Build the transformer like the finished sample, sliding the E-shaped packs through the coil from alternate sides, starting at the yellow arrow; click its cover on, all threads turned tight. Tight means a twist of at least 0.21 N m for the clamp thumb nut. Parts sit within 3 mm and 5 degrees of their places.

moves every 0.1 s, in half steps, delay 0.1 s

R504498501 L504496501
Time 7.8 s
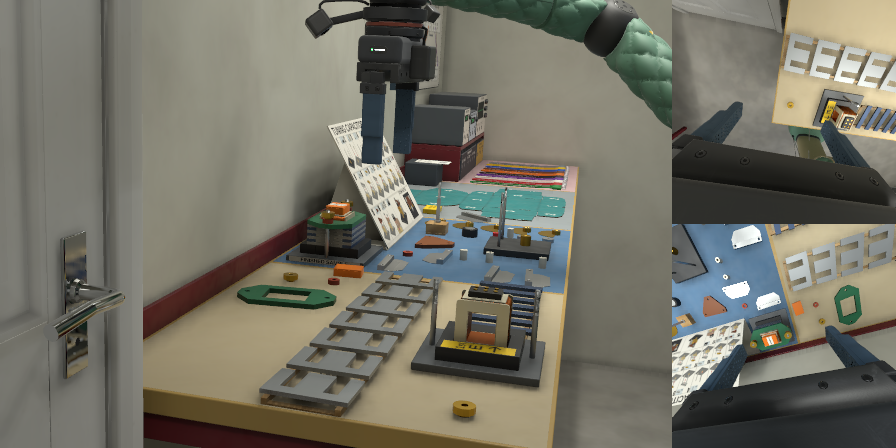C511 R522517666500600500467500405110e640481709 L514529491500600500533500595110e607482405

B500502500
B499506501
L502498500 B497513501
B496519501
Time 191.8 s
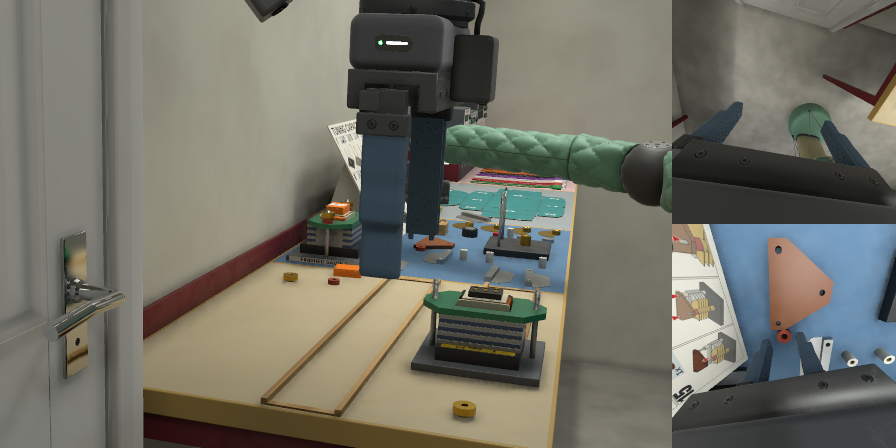C511 R548601718500600500599500487034e645547637 L511529374500600500527500596110e609482292

R501518496
R501510496
hold
R504494497
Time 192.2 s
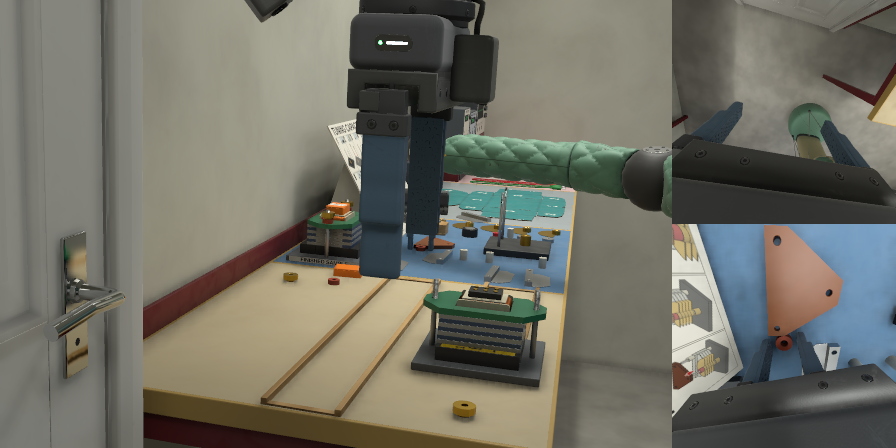C511 R548606718500600500599500487034e646549638 L511529374500600500527500596110e609482292

R504494497500502500466
hold
hold
hold
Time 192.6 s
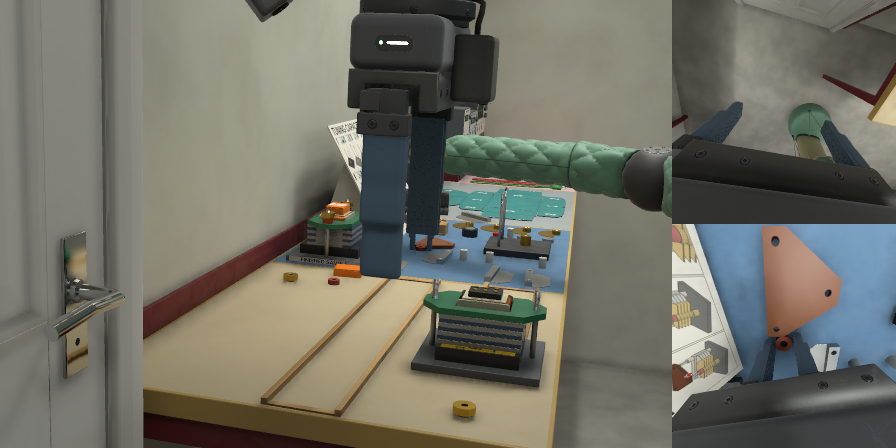C511 R548606718500600500599500486021e646549638 L511529373500600500527500596110e609482292

hold
hold
R502482498
R501464496
R502444489500498502500
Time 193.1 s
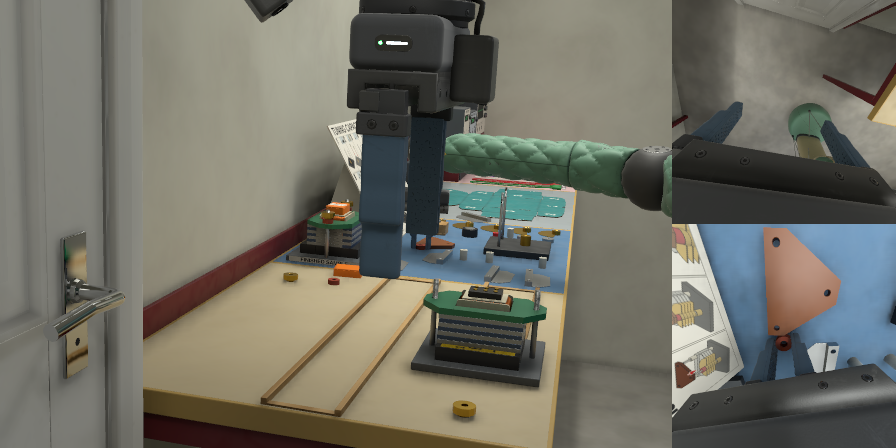C511 R548604718500600500599500486021e646549637 L511529374500600500527500596110e609482292

R504430477500494502500
R508426450500488500500
R510428419500482498500
R513442396500478500500
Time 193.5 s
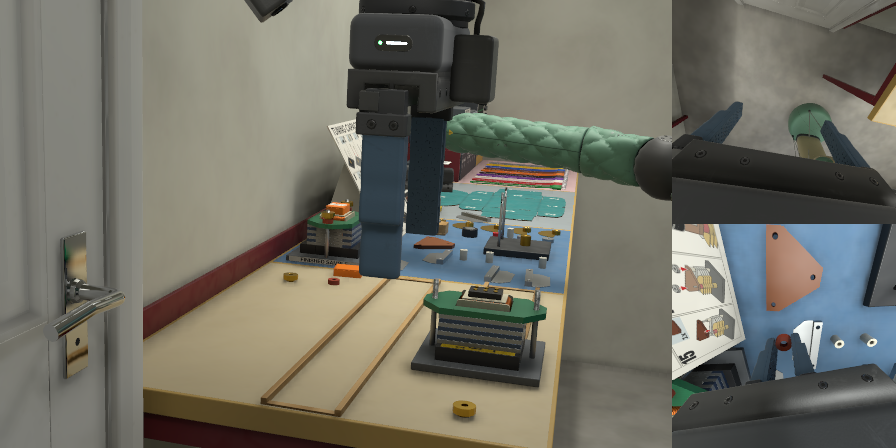C511 R549590711500600500600500492021e651544639 L511529373500600500527500596110e609482292

R514452382500474500500e567488511
R515462376498472500500
R514466370498470500500
R514470368498470498500
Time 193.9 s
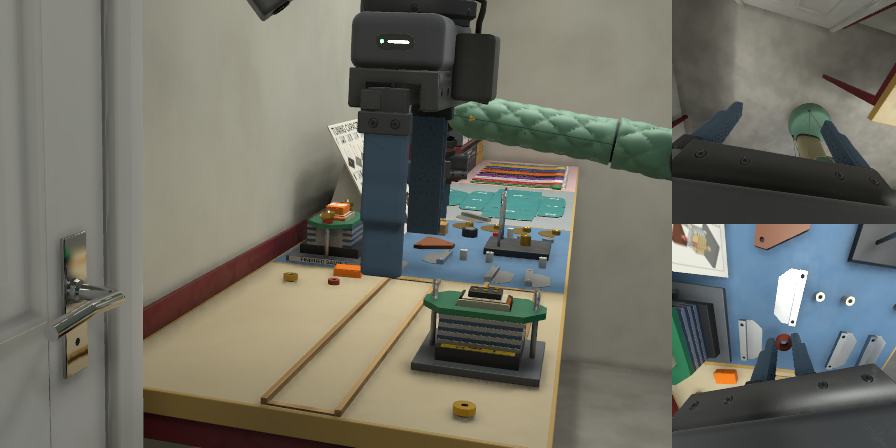C511 R552581687499600501599500511021e668542642 L511529373500600500527500596110e609482292

R514474370498470498500
R514476370498472498500e527502502
R516478367498470500500e520496501
R516480365498470500500
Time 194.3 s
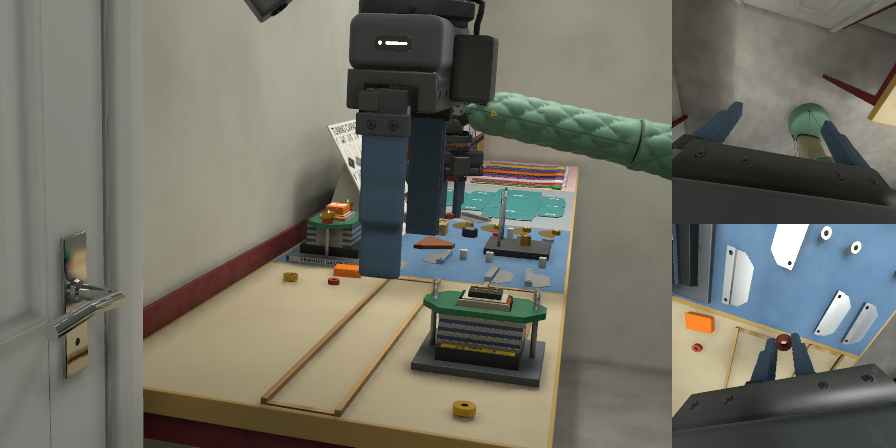C511 R555577663500600501596500529021e678543643 L511529374500600500527500596110e609482293

R516482367498470498500
R516482365498470498500
R514486370498470498500
R514486368498470500500e487488498
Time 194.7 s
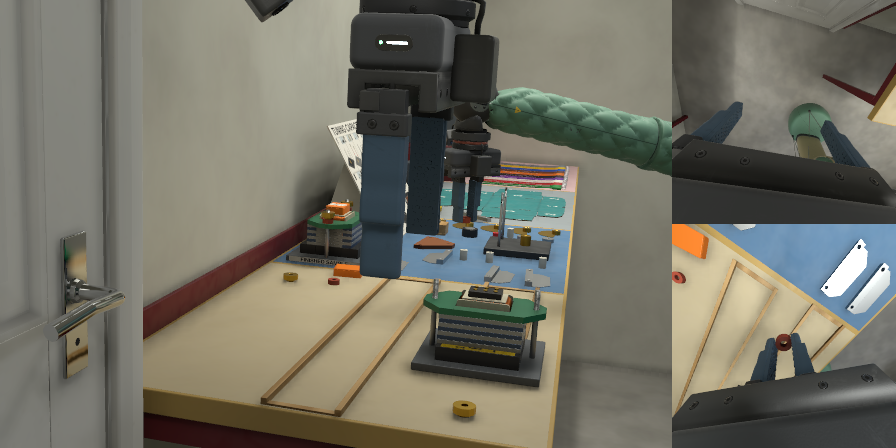C511 R559573632500600501586500552021e683543643 L511529373500600500527500596110e609482293

R516486367498470500500e483482497
R516486367498470500500e475482496
R516488365498470498500e467480496
R514490368498470498500
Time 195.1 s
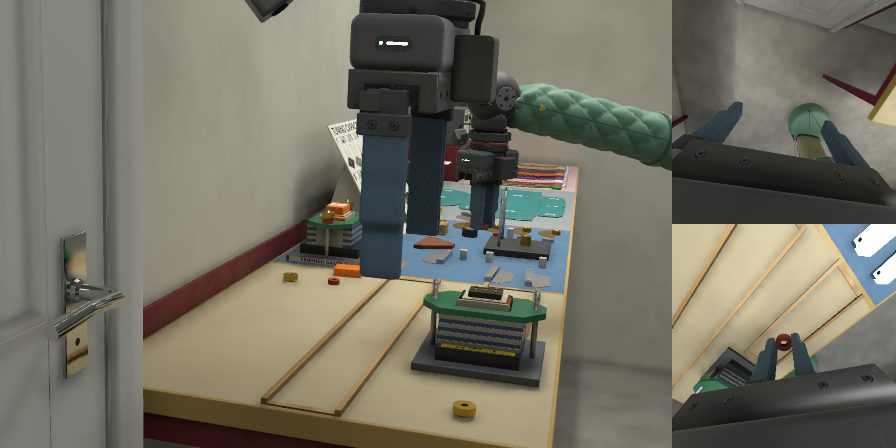C511 R563570605499600501572500569021e681541643 L511529373500600500527500596110e609482293

R516490365498470498500
R516492365500470500500
R516492365500470500500e441472490
R514494370498470498500e437466486
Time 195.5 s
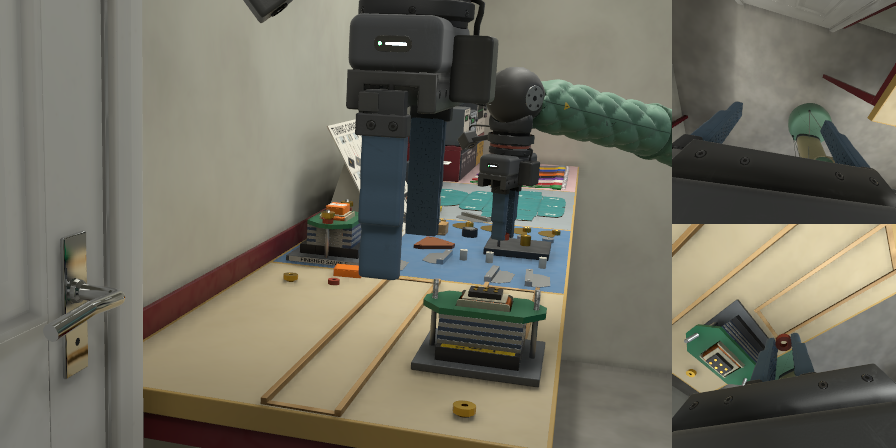C511 R566569581500600501558500582021e674537642 L511529373500600500527500596110e609482293

R514496370498470498500e430466484
R515502372498470500500e426468480
R515506384498474500500e428474480
R512514405498478498500e434478481
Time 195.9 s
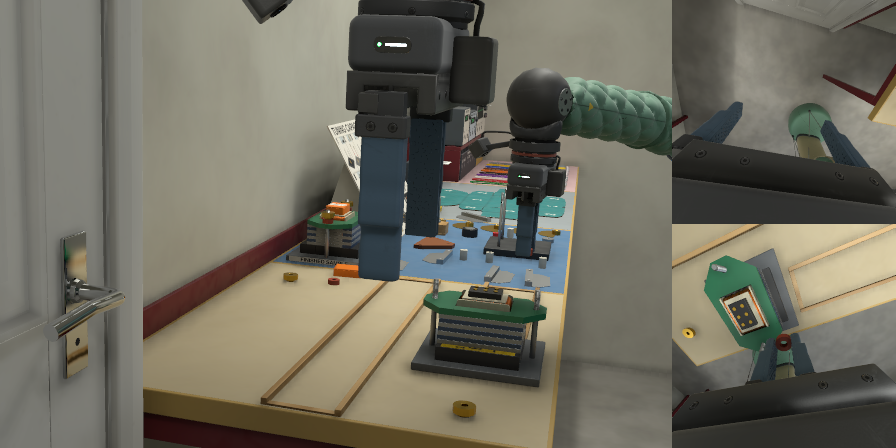C511 R569569551500600501537499593021e661530638 L511529373500600500527500596110e609482293

R510522429498484498500
R507528460498490500500
R505528483
R502516498
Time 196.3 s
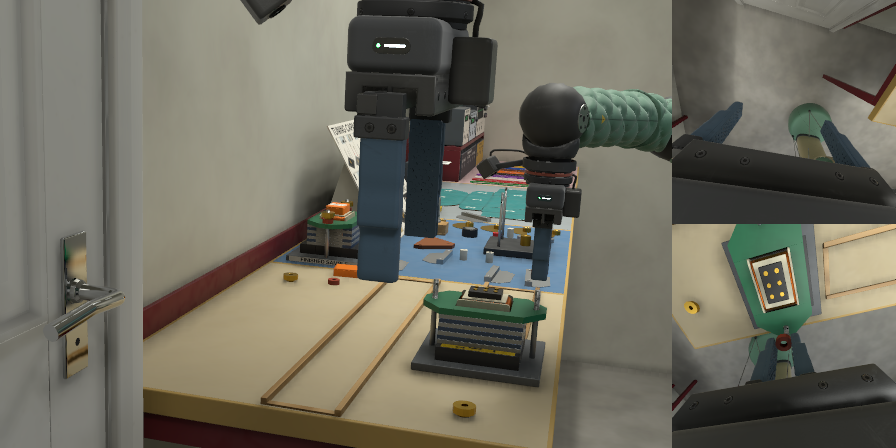C511 R571574538500600500527500596021e651527635 L511529373500600500527500596110e609482293

R502504500
hold
hold
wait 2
R502498502
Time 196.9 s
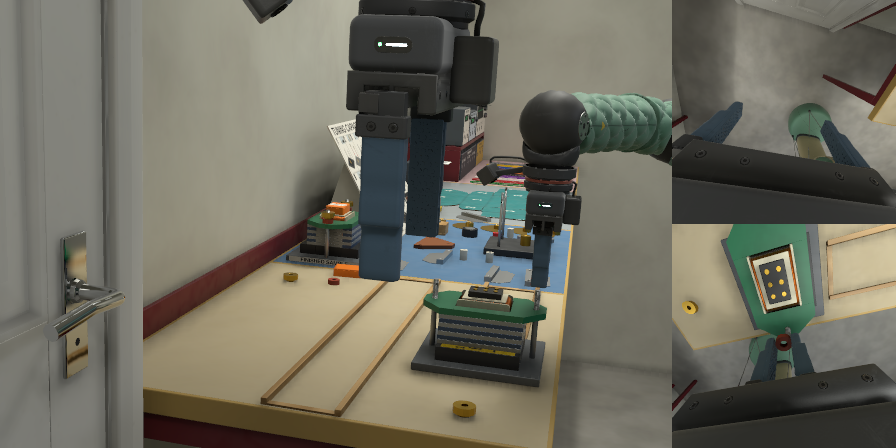C511 R571575538500600500527500596021e651528635 L511529373500600500527500596110e609482293

R503500504
hold
R502500502
hold
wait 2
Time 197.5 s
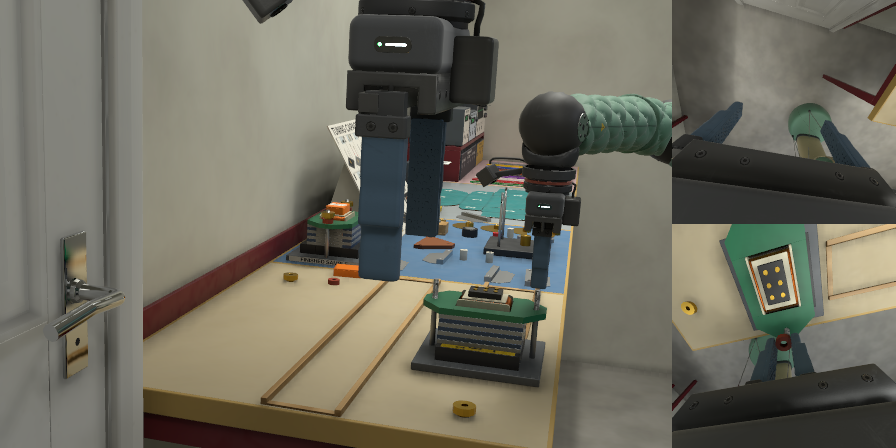C511 R571576538500600500527500596021e651528635 L511529373500600500527500596110e609482293

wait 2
R503500506
R504504510
R503506508
R503508504
R502510502
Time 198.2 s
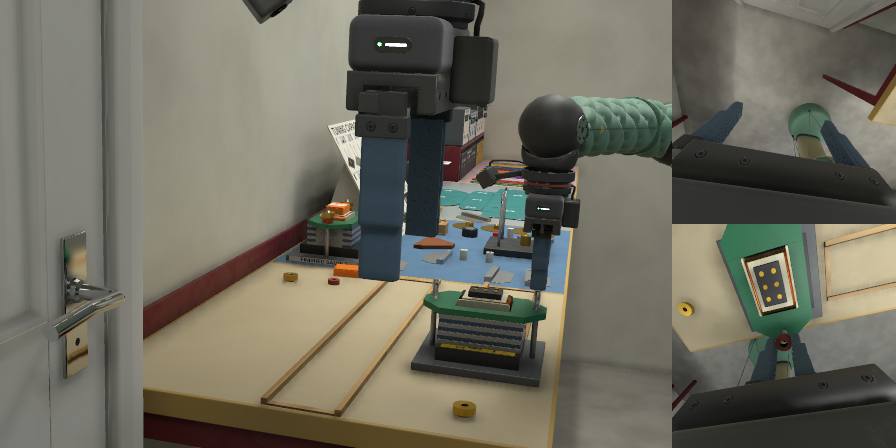C511 R571577539500600500527500596021e652529636 L511529373500600500527500596110e609482293

R502512502
R502520502
R502526502
R502522500
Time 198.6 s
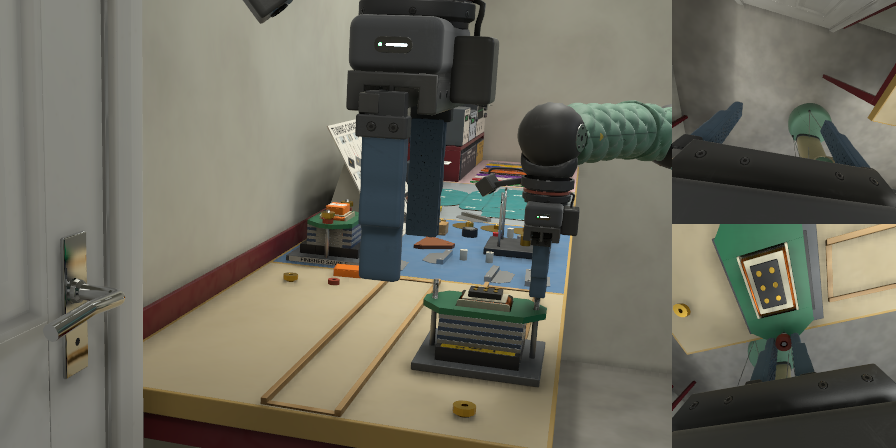C511 R571580539500600500527500596021e652530636 L511529373500600500527500596110e609482293

R502516500
hold
hold
hold
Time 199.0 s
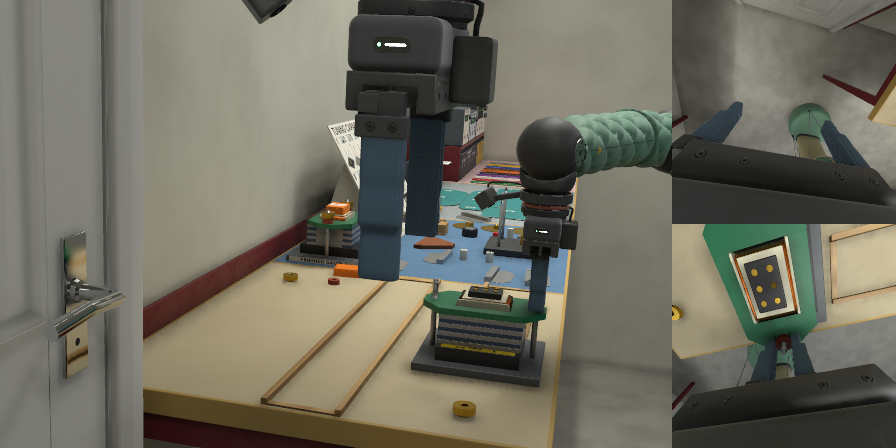C511 R571584539500600500527500596021e652532637 L511529373500600500527500596110e609482293

hold
R502498502500500500513
hold
hold
R502498500
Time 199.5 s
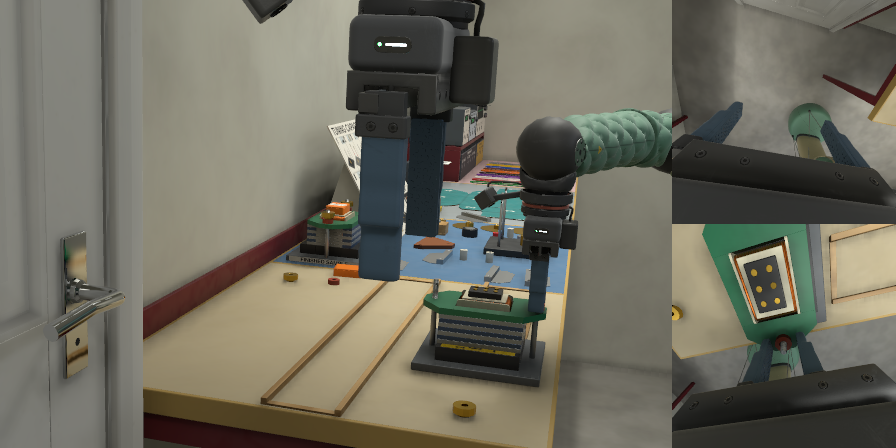C511 R571584539500600500527500596034e652532637 L511529373500600500527500596110e609482293

hold
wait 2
R502484500e497486496
R502468502e497482494
R497452509502496502500
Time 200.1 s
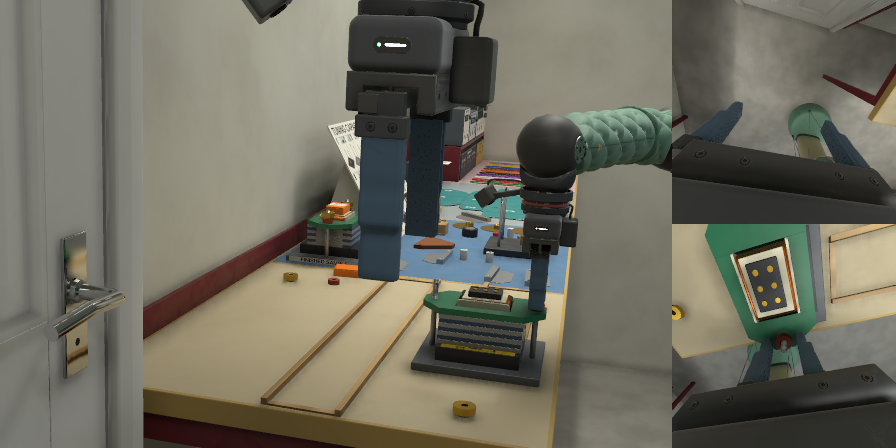C511 R571582539500600500527500596034e652531636 L511529373500600500527500596110e609482293

R491446518500492500500
R477452541500482500500
R458464564500472500500 L502498502
R445476584500464500500
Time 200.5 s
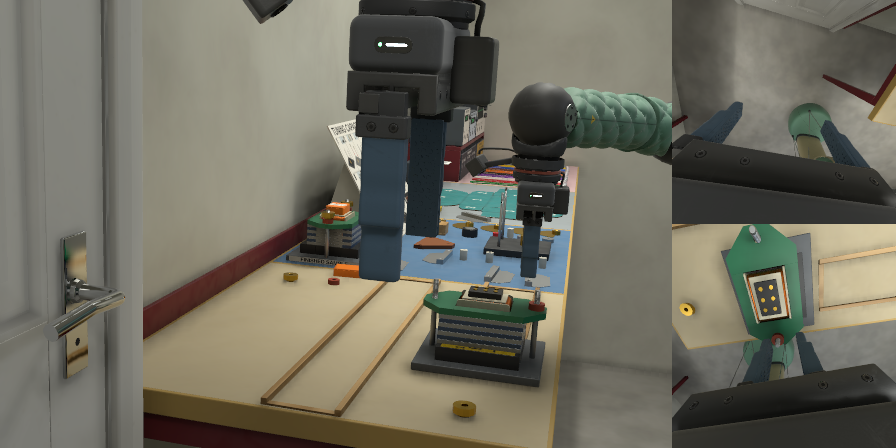C511 R567572545500600500517500599034e653529636 L511529373500600500527500596110e609482293

R436486598500458500500e503514504
R433496605500454502500e500512502
R431500607500452502500
R431504607502452502500
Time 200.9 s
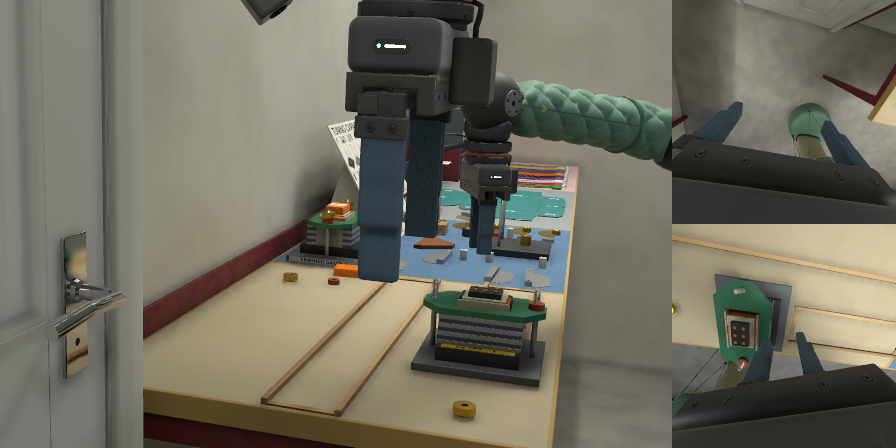C511 R552570566500600499486501599034e655532637 L511529373500600500527500596110e609482293

R428508610502452502500
R427510608500452502500
R429512606500452500500e468506493
R429514606502452502500
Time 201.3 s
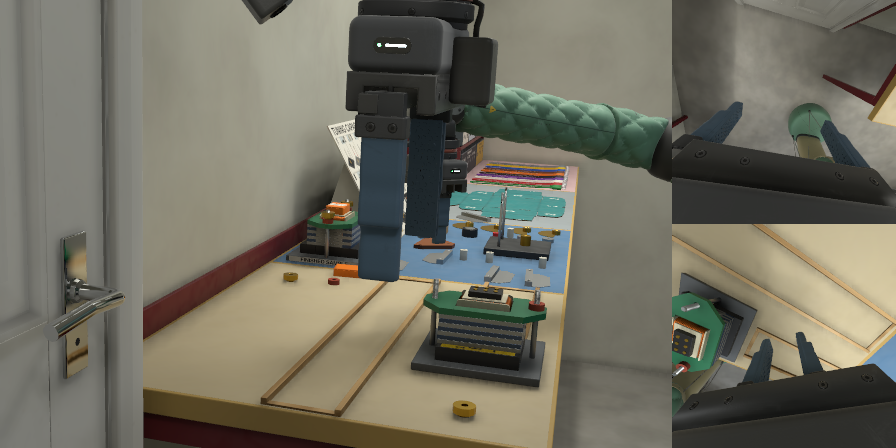C511 R536572589500600499452501588034e653536638 L511529373500600500527500596110e609482293

R429514606502452502500
R429518606502452502500
R429520606500454502500
R429524606500452502500e438508480
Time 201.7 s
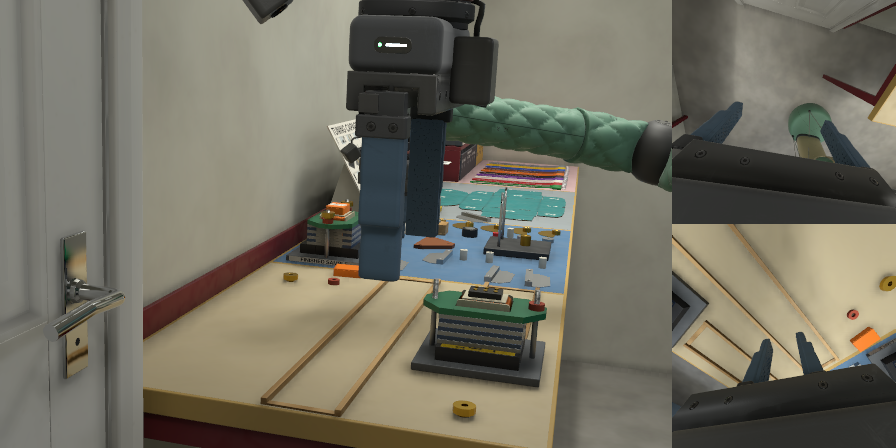C511 R521576611500600499425501566034e645537636 L511529373500600500527500596110e609482292

R432530601502454502500
R435534594502456502500
R442542585502462502500
R456550564502472502500
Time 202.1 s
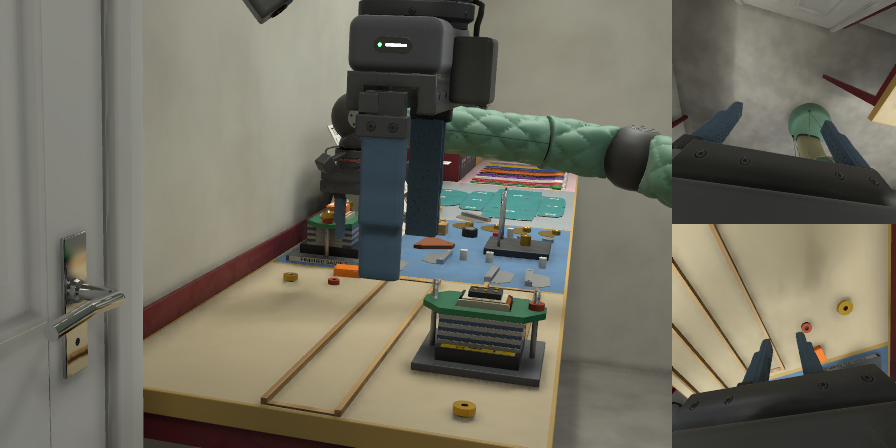C511 R506584632501600499408501538034e634540632 L511529373500600500527500596110e609482292

R473554541502480502500
R487544518
R497532505
R502514498
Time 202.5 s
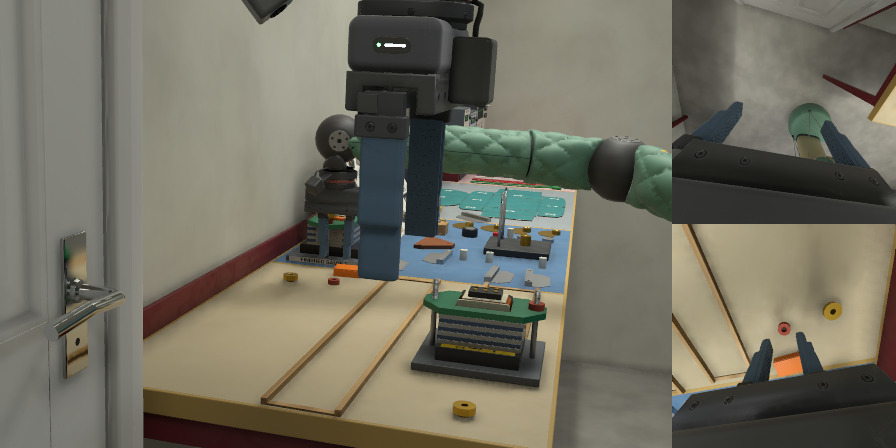C511 R500594640500600500404500527034e627544629 L511529373500600500527500596110e609482292

R502504498
hold
hold
hold
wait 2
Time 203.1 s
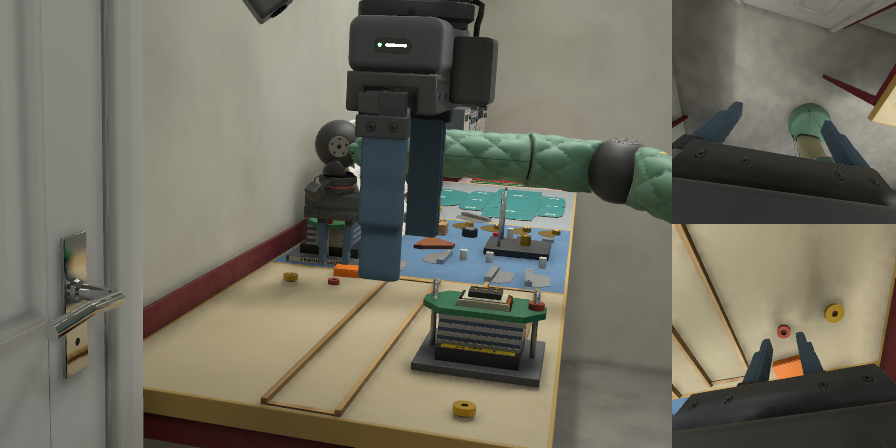C511 R500596639500600500404500527034e627545630 L511529373500600500527500596110e609482292

R502494498
hold
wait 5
R504510499
R504524501500498500500
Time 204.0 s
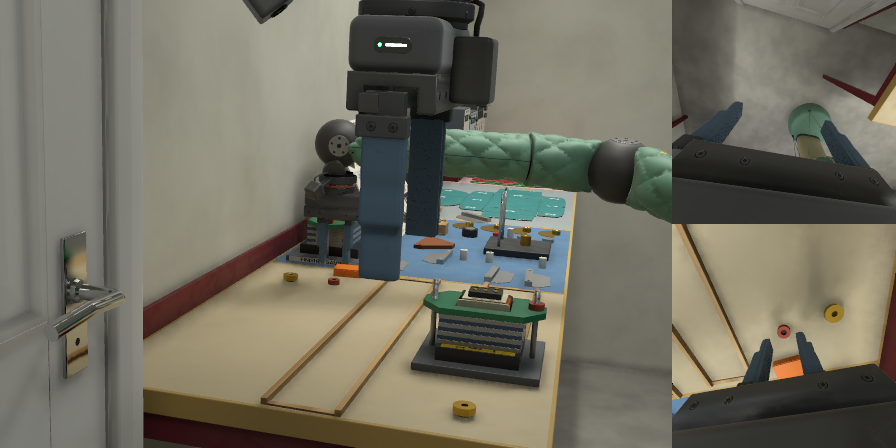C511 R500595639500600500404500527034e627545630 L511529373500600500527500596110e609482292

R504532501
R502532500
R502528500e487510494
R502522500
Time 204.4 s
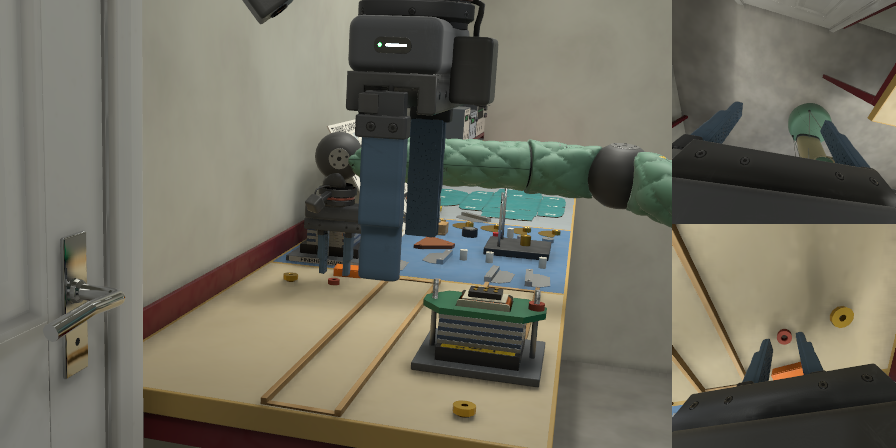C511 R501602640500600500403500526034e628548630 L511529373500600500527500596110e609482292

R502510500
R502502498
hold
R502496500500500500466
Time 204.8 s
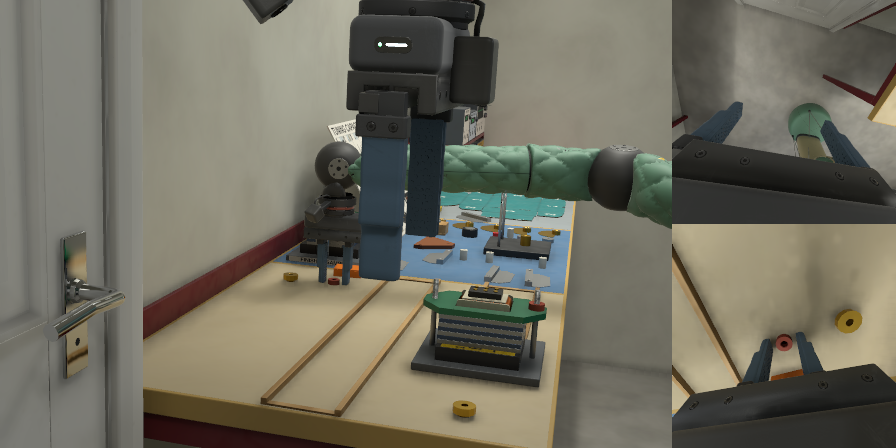C511 R501606640500600500403500526034e628548630 L511529373500600500527500596110e609482292

R502496500
hold
hold
hold
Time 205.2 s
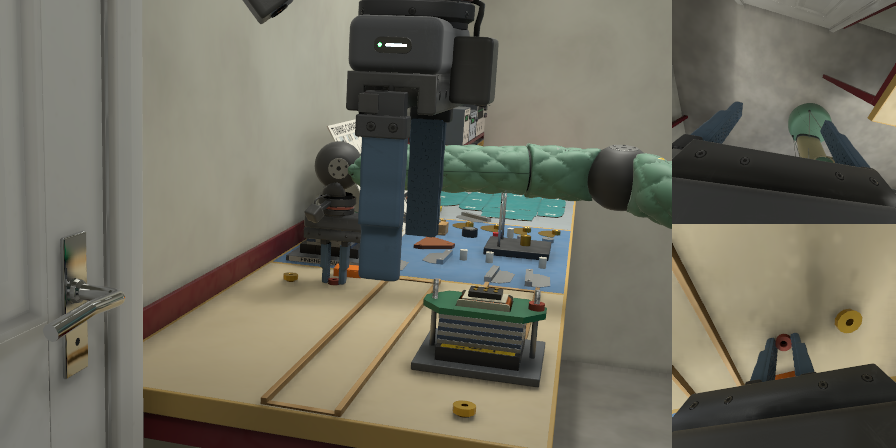C511 R501606640500600500403500526020e628548630 L511529373500600500527500596110e609482292

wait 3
R502482500
R502466498
R505444491500496500500
R511432480500490500500
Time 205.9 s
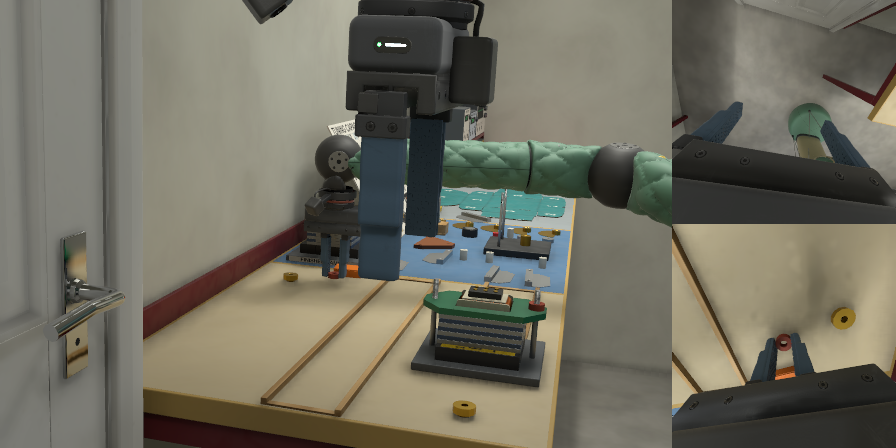C511 R501601639500600500403500526020e628547630 L511529373500600500527500596110e609482292

R521426454500478500500
R530432426500464500500
R538436400500452500500e521478505
R544448391498448500500e519480505
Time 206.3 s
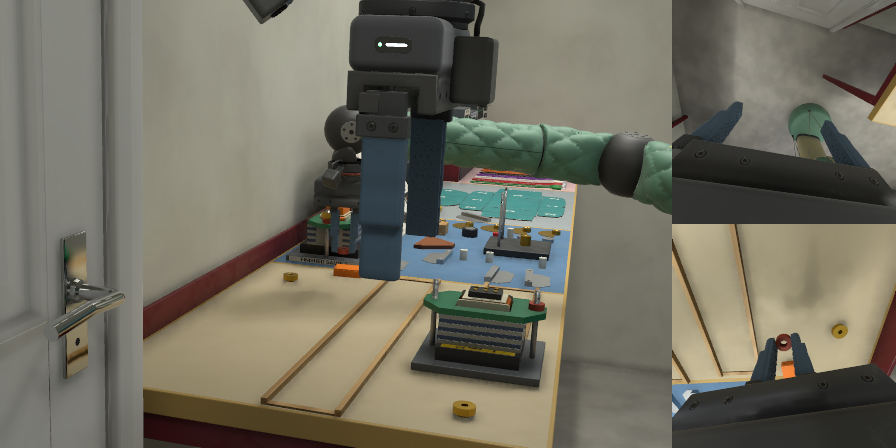C511 R505587628500600500400500506020e631542631 L511529373500600500527500596110e609482292

R546452380498442498500
R546458380498442498500
R546464380500442498500
R548468378500440498500
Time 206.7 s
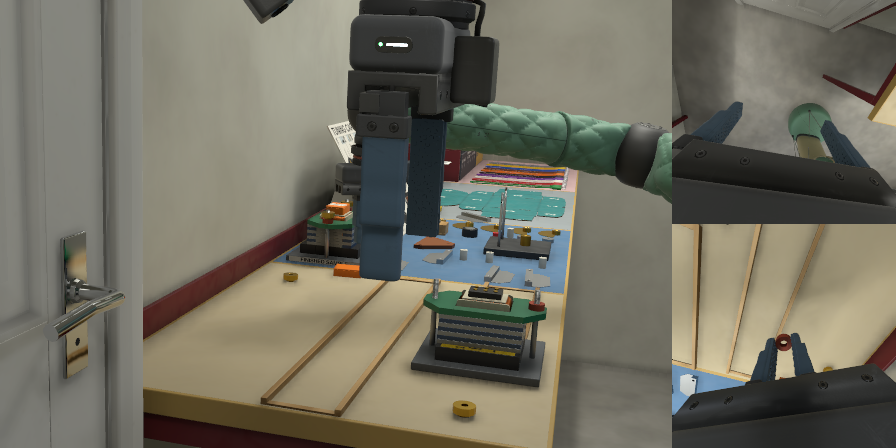C511 R515578603500600500406500465020e637539633 L511529373500600500527500596110e609482292

R547468374498438498500e493488495
R548470376498440500500e486486492
R548472376498440500500e480486489
R548480378498440498500
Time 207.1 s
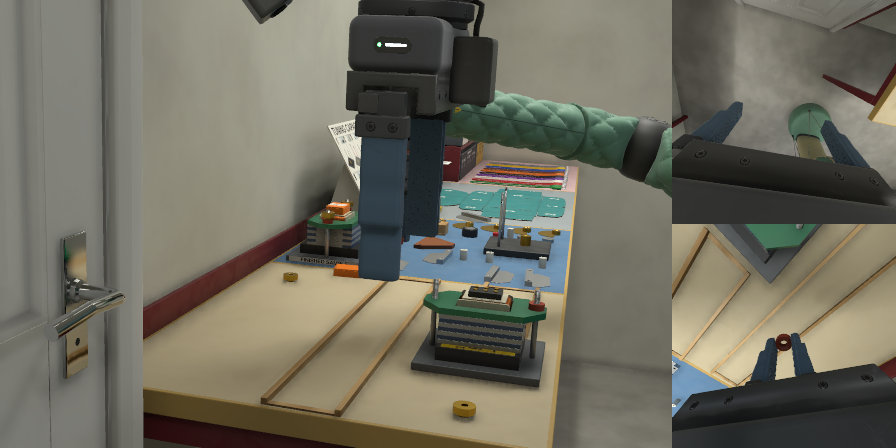C511 R526571577499600501431500428020e638536633 L511529373500600500527500596110e609482292

R545486385498444498500
R539494398500450498500
R533508419500460500500
R523520445498472500500e478506492
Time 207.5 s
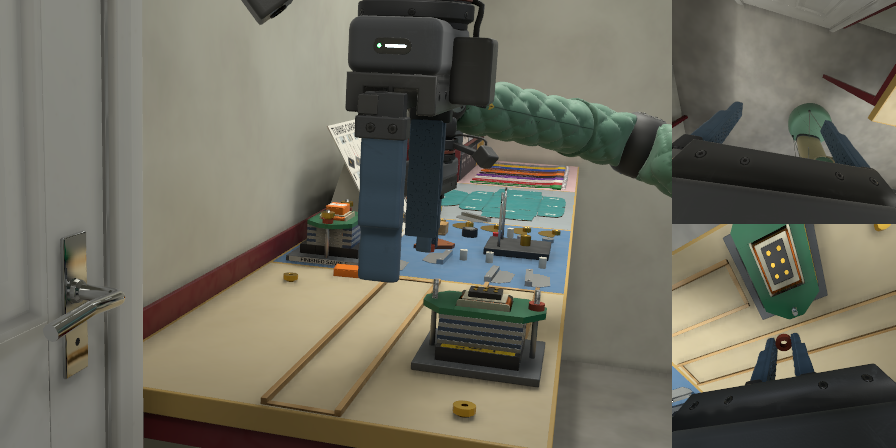C511 R535569554500600501464501407020e634534631 L511529373500600500527500596110e609482293

R515528469498484498500e487506496
R508526488e489510498
R504518497500498500500
hold
